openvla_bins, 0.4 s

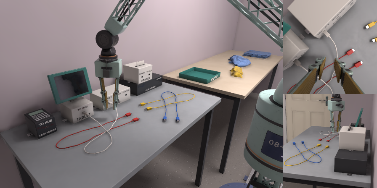R -165 55 1017, -2 92 39, 100 4 -5, 33. Camera 1358, 1 -92 -39

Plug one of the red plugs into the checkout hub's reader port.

168 129 143 128 215 164 48
